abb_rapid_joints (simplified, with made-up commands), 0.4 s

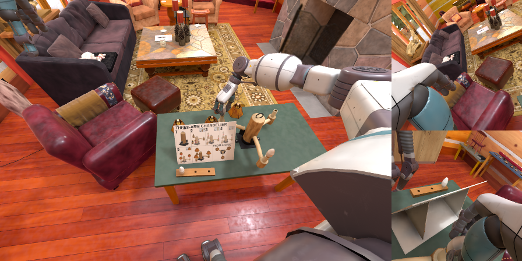R joints 71 60 -77 74 -64 74 85, 630 -437 854, -3 -3 -100, -15 99 -3, 21, tips 23 36 153, 34 76 154, 9 78 154. L joints 83 34 -36 111 50 -113 46, 688 166 1335, 0 0 -100, -100 0 0, 119, tips 22 14 152, 30 -130 154, 6 -130 154. Torso joints 543. Base. Camera 128 -30 1512, 54 -25 -81, -42 -91 0
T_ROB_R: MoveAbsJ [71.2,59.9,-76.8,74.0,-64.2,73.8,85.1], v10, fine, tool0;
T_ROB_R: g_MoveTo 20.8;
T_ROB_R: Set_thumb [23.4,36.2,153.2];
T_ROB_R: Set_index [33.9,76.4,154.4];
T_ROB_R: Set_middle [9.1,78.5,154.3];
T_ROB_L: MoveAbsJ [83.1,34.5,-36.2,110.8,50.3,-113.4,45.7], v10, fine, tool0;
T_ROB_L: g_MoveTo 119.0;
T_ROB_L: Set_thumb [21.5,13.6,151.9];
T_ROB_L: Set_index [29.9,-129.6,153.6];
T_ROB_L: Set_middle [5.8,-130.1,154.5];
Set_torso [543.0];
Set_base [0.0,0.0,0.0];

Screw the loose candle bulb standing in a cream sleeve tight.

T_ROB_R: MoveAbsJ [71.1,59.8,-76.7,73.7,-64.2,73.8,84.8], v10, fine, tool0;
T_ROB_R: g_MoveTo 23.3;
T_ROB_R: Set_thumb [23.9,35.5,153.2];
T_ROB_R: Set_index [33.9,77.4,154.4];
T_ROB_R: Set_middle [9.1,79.6,154.3];
Set_base [-0.2,-0.1,0.0];
